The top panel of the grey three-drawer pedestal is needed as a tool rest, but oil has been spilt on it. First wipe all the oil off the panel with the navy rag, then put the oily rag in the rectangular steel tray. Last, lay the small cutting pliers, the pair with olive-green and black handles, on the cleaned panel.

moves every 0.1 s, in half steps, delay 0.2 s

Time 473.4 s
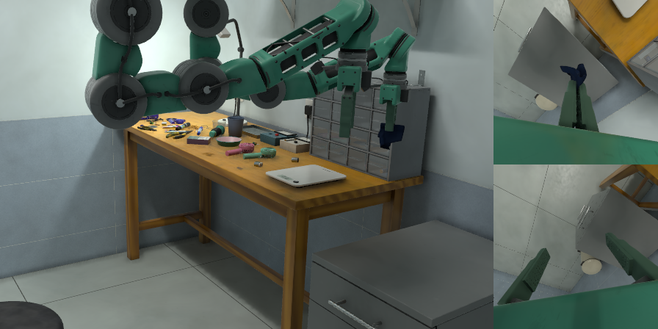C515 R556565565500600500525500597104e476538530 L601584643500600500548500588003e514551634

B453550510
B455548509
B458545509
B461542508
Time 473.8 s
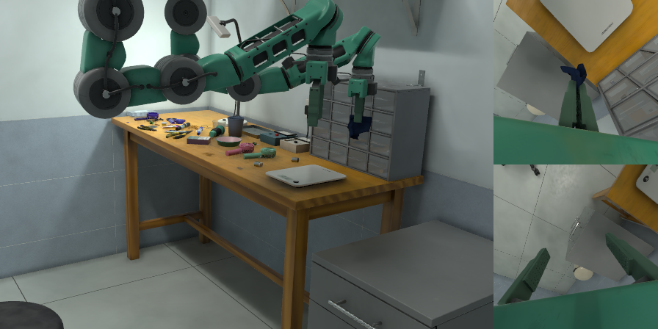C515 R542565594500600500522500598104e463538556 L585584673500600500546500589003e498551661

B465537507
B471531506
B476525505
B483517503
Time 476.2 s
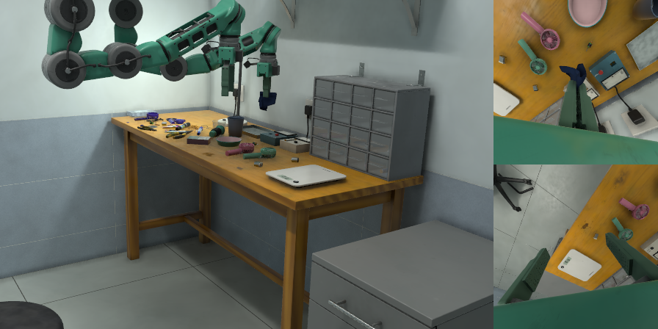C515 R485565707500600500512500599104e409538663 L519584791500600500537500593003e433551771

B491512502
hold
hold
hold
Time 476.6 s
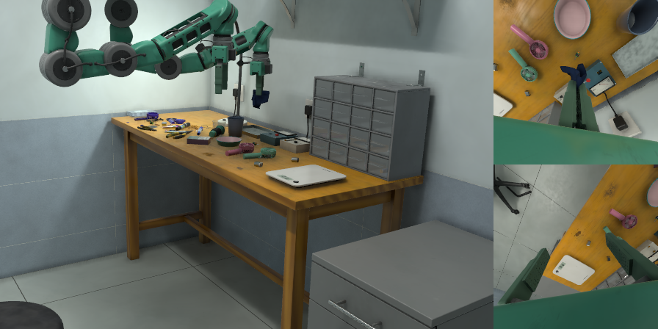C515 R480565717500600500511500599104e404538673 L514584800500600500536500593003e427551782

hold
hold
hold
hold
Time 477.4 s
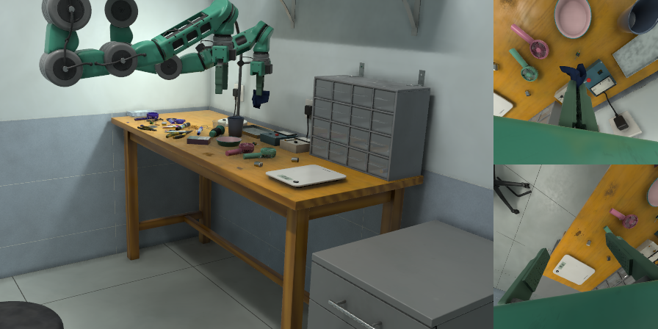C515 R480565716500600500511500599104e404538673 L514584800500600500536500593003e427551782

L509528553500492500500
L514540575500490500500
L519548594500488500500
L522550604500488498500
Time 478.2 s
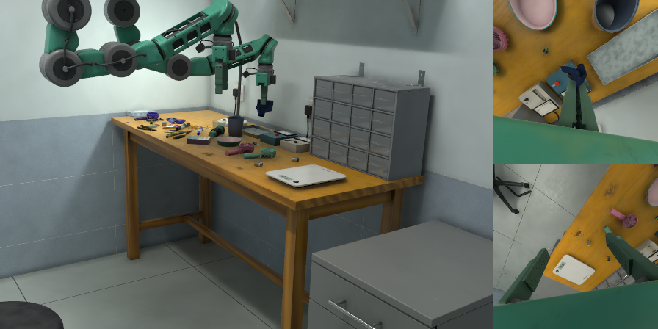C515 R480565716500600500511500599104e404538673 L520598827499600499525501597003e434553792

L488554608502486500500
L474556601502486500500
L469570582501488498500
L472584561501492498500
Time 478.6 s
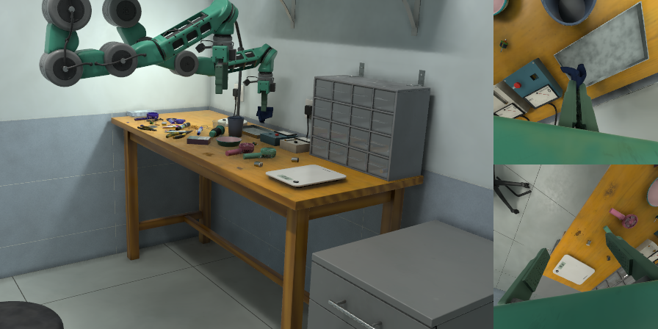C515 R480565716500600500511500599104e404538673 L520609849499600499516501599003e438550802

L483584533502496500500
L495574512e501518506
L500556502e502516501
L500540498e500512500
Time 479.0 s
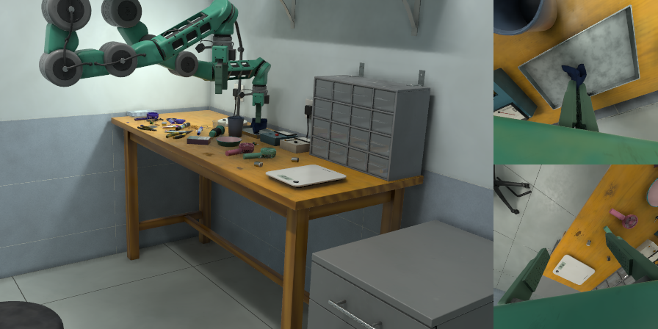C515 R480565716500600500511500599104e404538673 L516624860500600500511500599003e437551808

L500518500
hold
hold
hold
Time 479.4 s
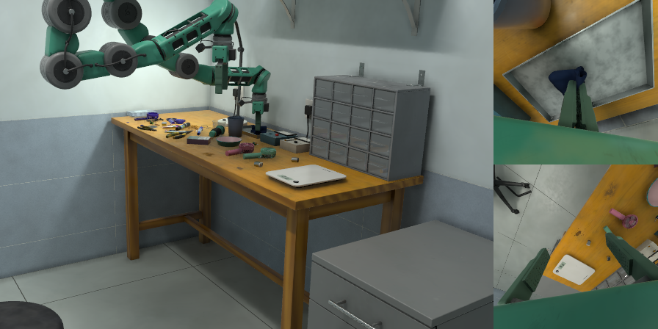C515 R480565716500600500511500599104e404538673 L516631860500600500511500599003e438553808

hold
hold
hold
L500500498
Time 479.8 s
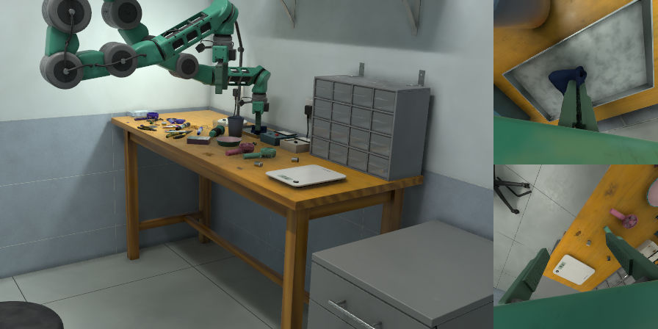C515 R480565716500600500511500599104e404538673 L516631860500600500511500599003e438553808

hold
hold
hold
L500498500500498500527
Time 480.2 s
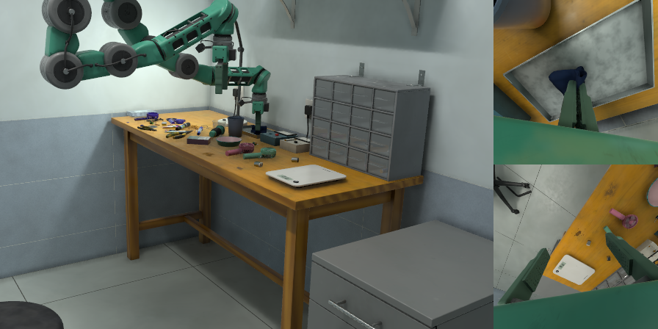C515 R480565716500600500511500599104e404538673 L516631860500600500511500599003e438554808

hold
L500498500500500500500
hold
hold
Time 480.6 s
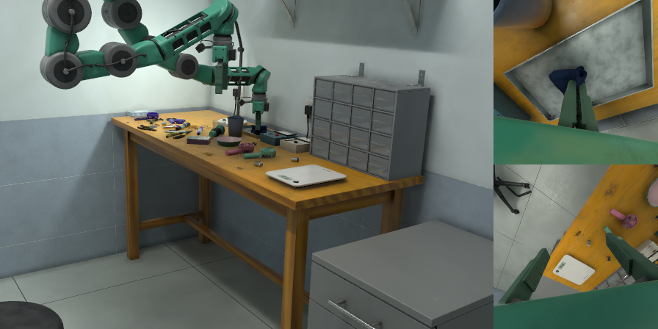C515 R480565716500600500511500599104e404538673 L516631860500600500510500599005e438554808

hold
hold
hold
hold
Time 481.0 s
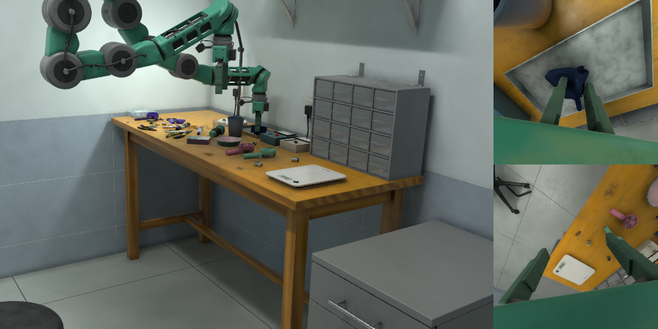C515 R480565716500600500511500599104e404538673 L516631860500600500511500599030e438554808

hold
hold
hold
hold
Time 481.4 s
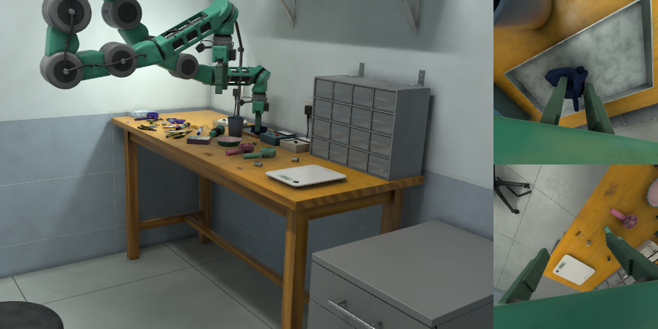C515 R480565716500600500511500599104e404538673 L516631860500600500511500599030e438554808

L500486500
L500468500
L499438502
L490420509500500500536
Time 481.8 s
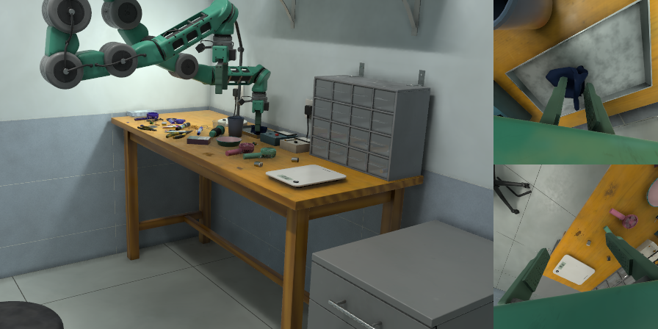C515 R480565716500600500511500599104e404538673 L516629860500600500511500599030e438554808

L463426532500508500500
L433448554498516500500
L406472560498518500500
L394486553500518502500
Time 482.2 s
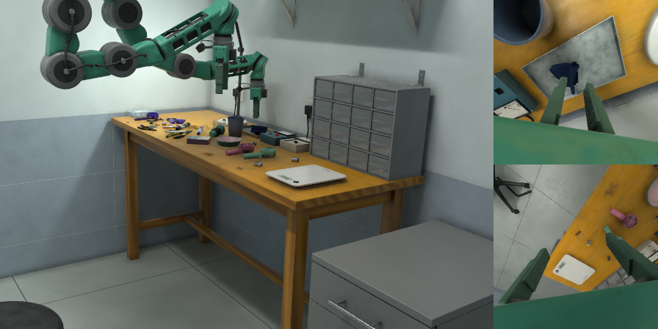C515 R481565716500600500511500599104e404538673 L511615864501600500514499599032e435553807

L385494535500518502500
L384494521500518502500
L379494511500516500500
L379496503499516502500
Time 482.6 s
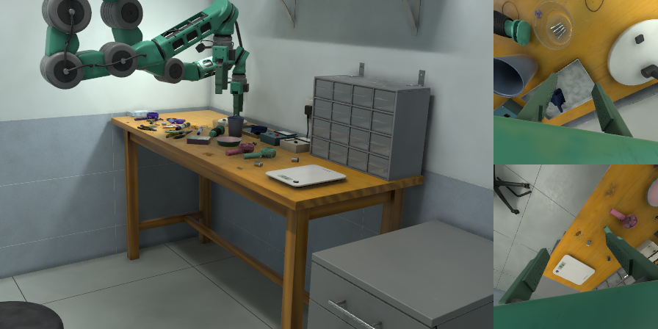C515 R480565716500600500511500599104e404538673 L490612873501600500527500596066e424558808

L377500495499516502500
L380500489499516502500
L379500485500514502500
L378502483500514500500
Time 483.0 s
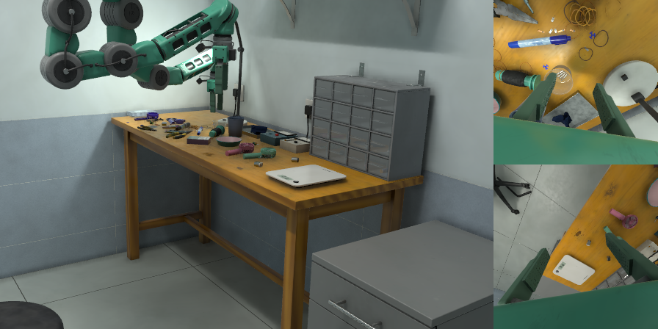C515 R480565716500600500511500599104e404538673 L465611874501600500538500593066e409565802

L378504481498514500500
L380504480499514502500
L382504480500514502500
L381506478500514502500
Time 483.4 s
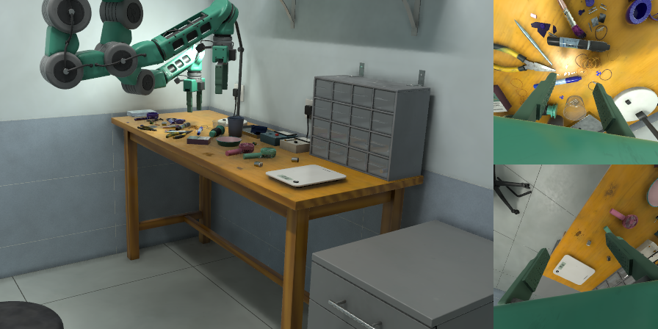C515 R480565716500600500511500599104e404538673 L444611871501600500546499589066e397568791

L379508476499514502500
L379510478499514502500
L380512482499514502500
L383516486500514502500
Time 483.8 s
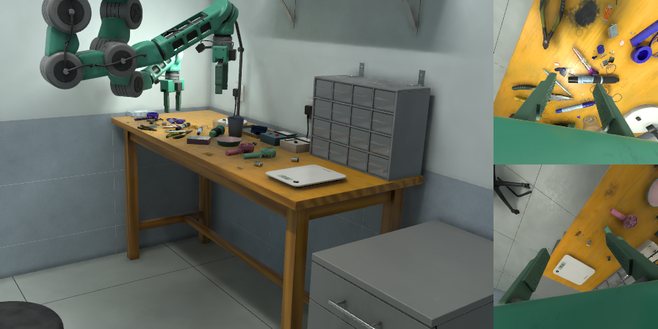C515 R480565716500600500511500599104e404538673 L420612867501600500554499584066e389569780

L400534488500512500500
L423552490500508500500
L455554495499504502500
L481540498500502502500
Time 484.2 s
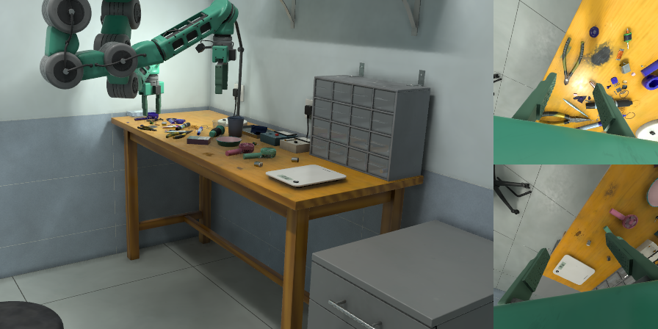C515 R480565716500600500511500599104e404538673 L397615864501600500562499578066e386569771

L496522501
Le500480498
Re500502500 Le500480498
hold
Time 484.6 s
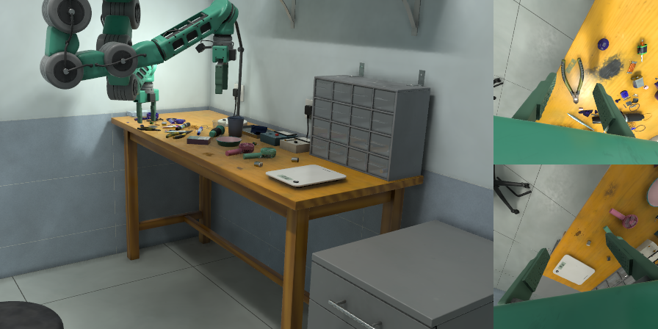C515 R480565716500600500511500599104e404538673 L391624863500600500564500577066e386571769

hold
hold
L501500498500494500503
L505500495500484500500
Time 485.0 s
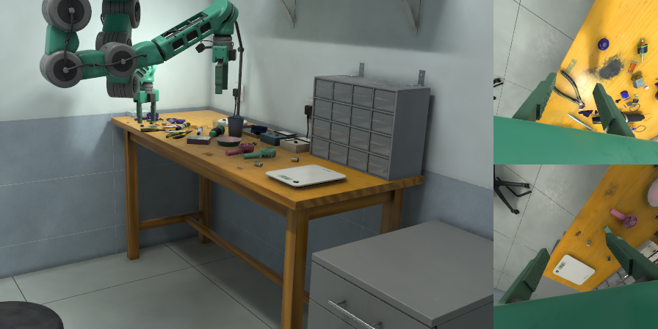C515 R480565716500600500511500599104e404538673 L391624863500600500564500577066e386569769

L508502490500468500500
L511502487500456500500
L515502484500444500500
L516502482500440500500
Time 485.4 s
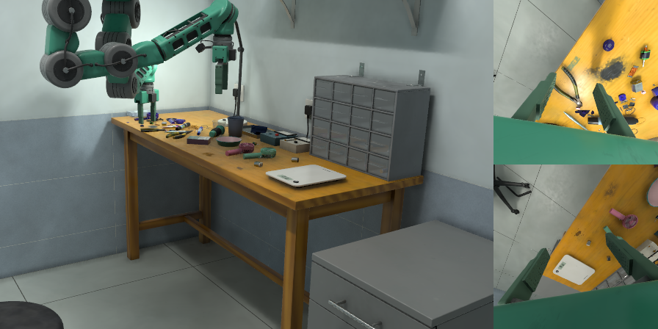C515 R480565716500600500511500599104e404538673 L392624862500600500555500584067e386569768

L516502480498436500500
L516504482498436500500
L515504484500440500500
L513510486500448500500
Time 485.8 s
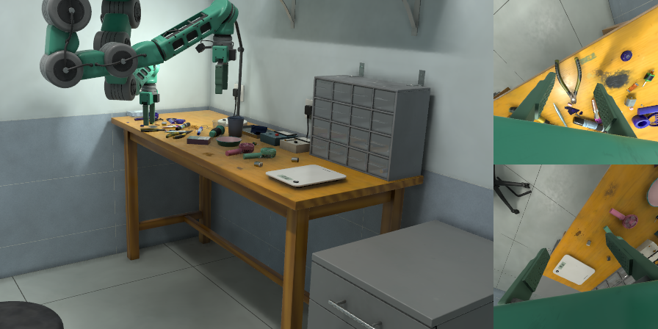C515 R480565716500600500511500599104e404538673 L395625858500600500511500599069e385570765

L508522490500468500500
L505534495
L501534498
L500526500500500500486
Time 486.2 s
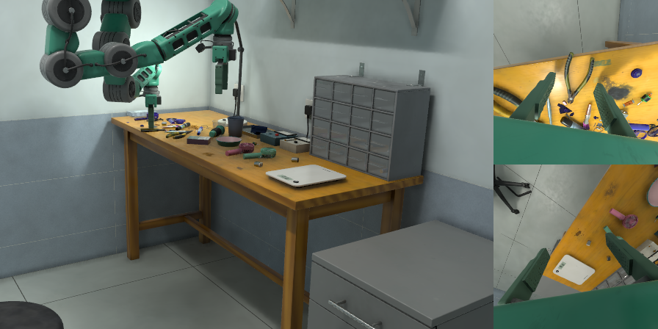C515 R480565716500600500511500599104e404538673 L398628856500600500481500598069e385572763

L500518500
L500510500500500500460
L500508500500502500460
L500510500500502500460
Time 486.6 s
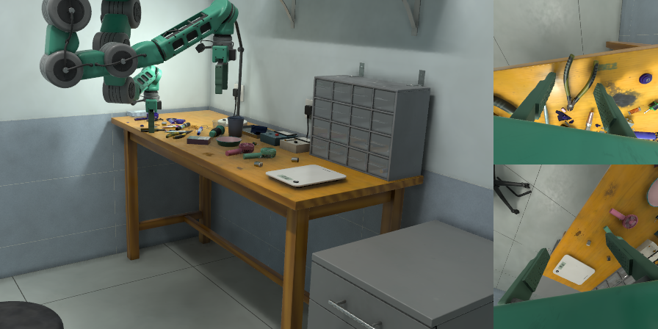C515 R480565716500600500511500599104e404538673 L398632856500600500481500598069e385573762

L500508498500500500465
hold
hold
hold
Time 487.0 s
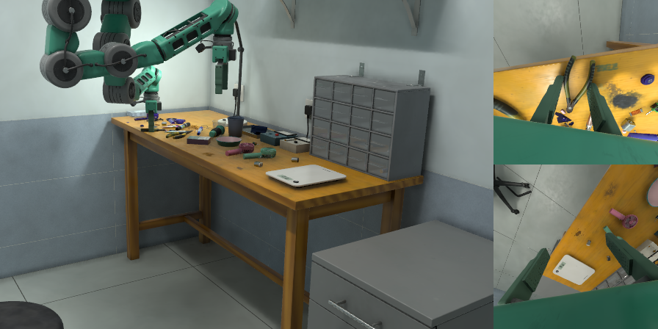C515 R480565716500600500511500599104e404538673 L398633856500600500481500598042e385573762

L502490500
L502472500
L500442502
L502420500
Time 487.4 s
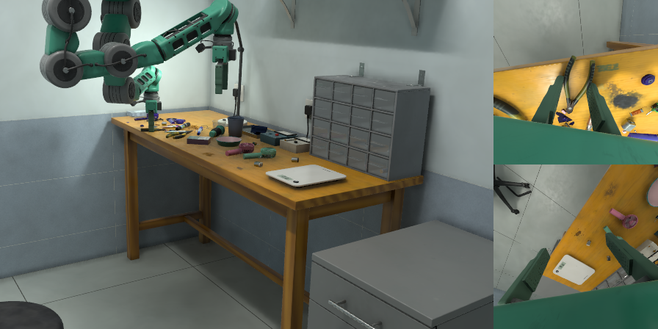C515 R480565716500600500511500599104e404538673 L398632855500600500481500598041e385573762

L511410495500504500500
L522416488500508500500
L525440486500510500500
L522464488498508499500
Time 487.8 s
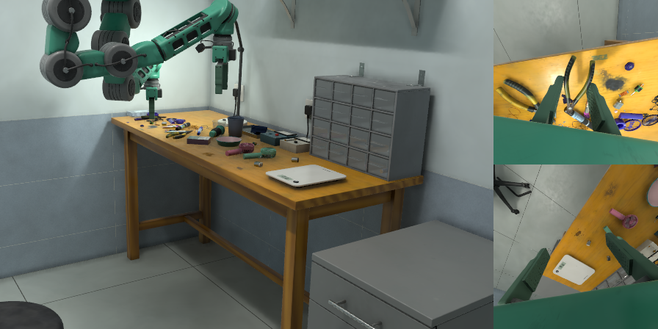C515 R480565716500600500511500599104e404538673 L399619855500600500482500598041e384570763

L513486493498506499500
hold
hold
hold
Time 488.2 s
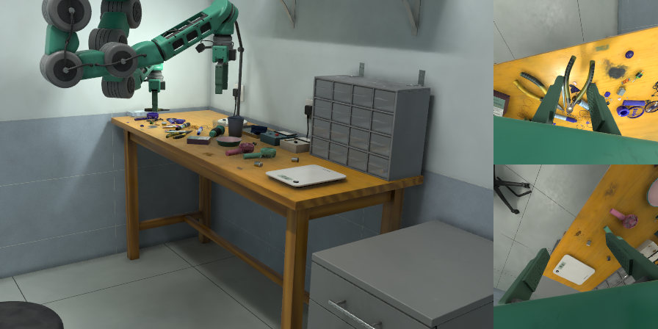C515 R480565716500600500511500599104e404538673 L403610853500600500488500599041e384568763

B503497497
B511489487
B521478473
B531467460
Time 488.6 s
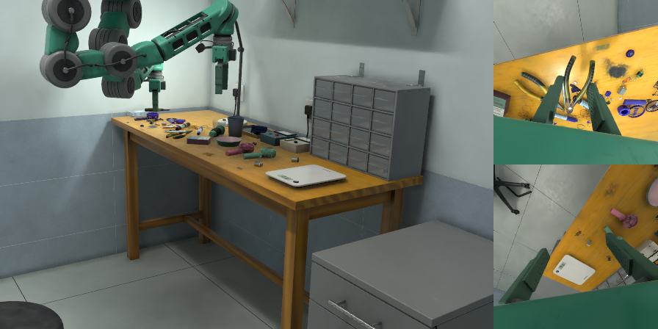C515 R480565716500600500512500599104e404538673 L403610853500600500488500599041e384568762

B537460453
B539458451
B536461453
B530467460
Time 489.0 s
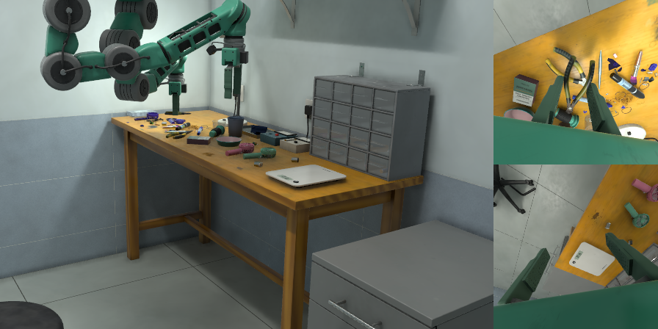C515 R492565687500600500524500597104e409538657 L432610832500600500500500600041e399568748

B521477472
B510489487
B507495492
B515491484
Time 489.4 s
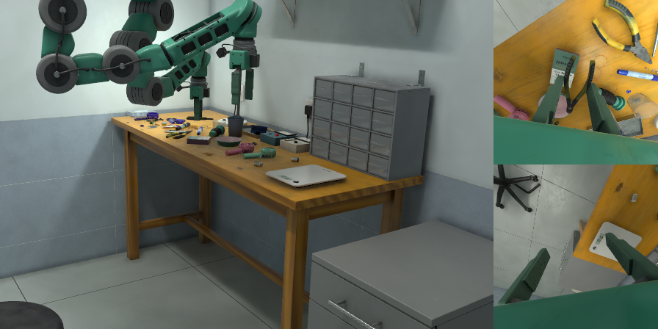C515 R498565660500600500534500594104e414538638 L454611811500600500511500599041e414568729

B529482470
B540474458
B547469451
B548468449
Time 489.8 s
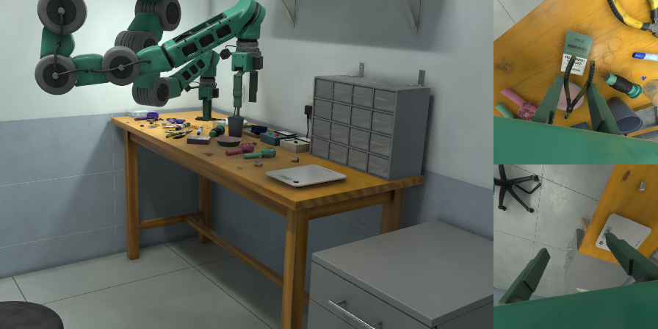C515 R502565649500600500539500592104e416538631 L466610802500600500517500599041e421568722

B544472454
B535477463
B524485475
B510493489
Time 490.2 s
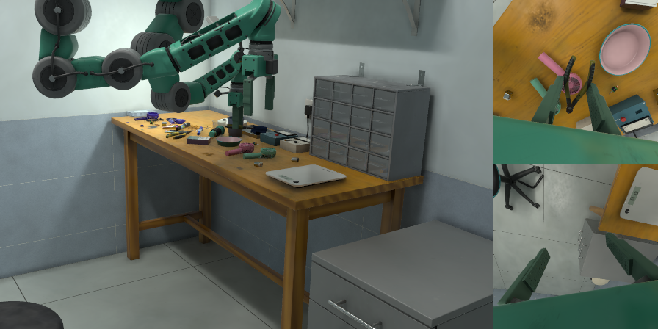C515 R509565618500600500551500586104e422538610 L494610774500600500529500596041e440568700

B509496491
B520494481
B535488466
B547482455
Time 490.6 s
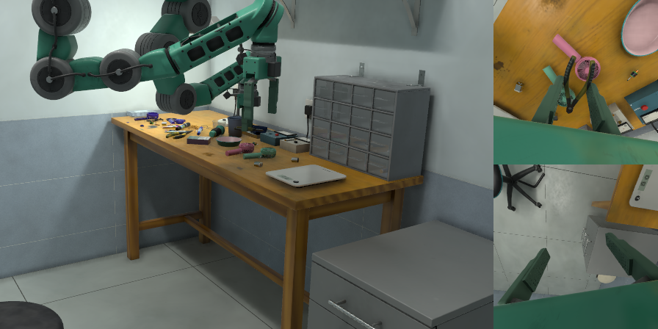C515 R510566606500600501556500583104e423538602 L504610763500600500535500594041e446568691

B553479449
B553480450
B546483456
B535487467
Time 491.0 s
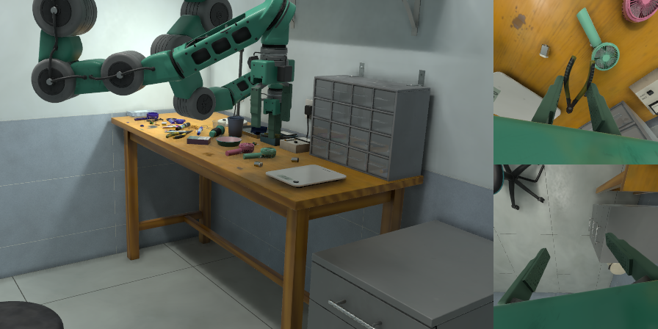C515 R516565576500600500566500575104e428538587 L531610732500600500547500588041e461568672

B520493481
B509497491
B512499487
B527497474
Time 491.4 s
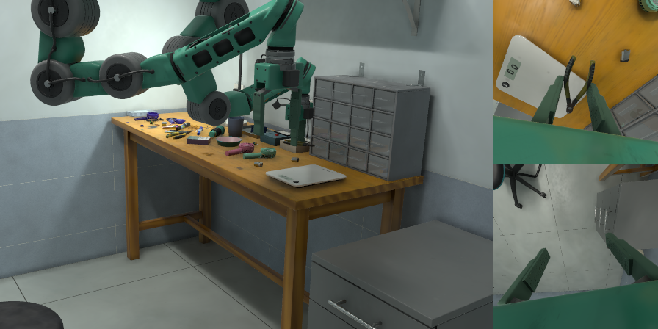C515 R518565556500600500572500569104e432538573 L546610710500600500554500584041e473568654

B543495460
B553493452
B556492448
B554492451
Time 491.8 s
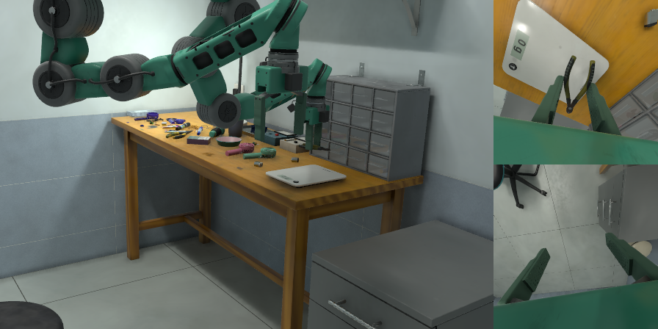C515 R519565540500600500578500563104e434538566 L560610692500600499561500579041e481568644

B544494459
B531496471
B515498485
hold
